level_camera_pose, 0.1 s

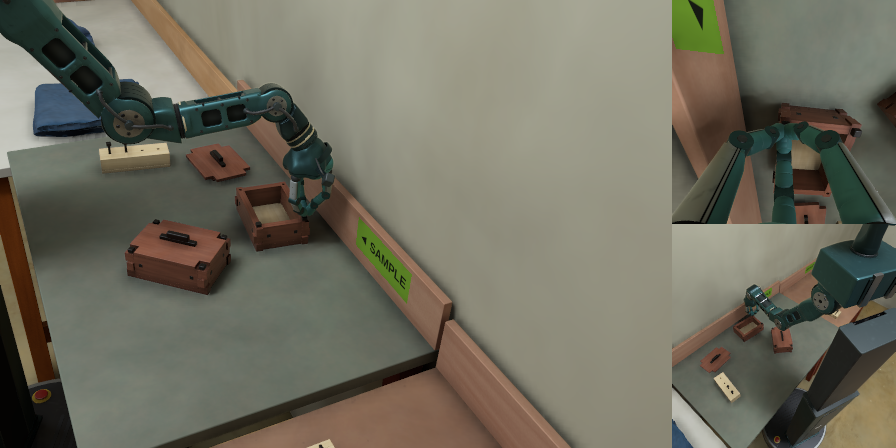R -9 776 1184, 0 100 0, -100 0 6, 0, tips 0 -6 153, 6 3 152, -6 3 153. Base. Camera 860, 4 56 82, 100 -7 0
R498694546500600500400500506000t500500500i500500500m500500500 B500500500

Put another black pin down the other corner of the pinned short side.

R498692546500600500400500506009t500488499i510506500m490506499
